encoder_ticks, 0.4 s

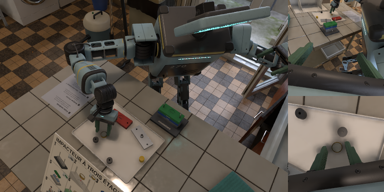R joints 117 90 -85 121 -103 84 57, 432 -485 49, 28 -14 -95, -45 -89 0, 44. L joints 60 64 20 123 -40 92 -25, 316 283 286, 5 -89 -45, -100 -4 -3, 110. Torso joints 390. Base. Camera 949 -439 950, -60 15 -78, 16 98 6
3385,3076,1084,3419,879,3002,2702,44,2732,2774,2271,3445,1590,3092,1762,110,390,0,0,2048

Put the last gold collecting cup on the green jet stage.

3352,3078,1064,3421,851,2958,2713,44,2732,2774,2270,3445,1590,3092,1762,110,390,0,0,2048
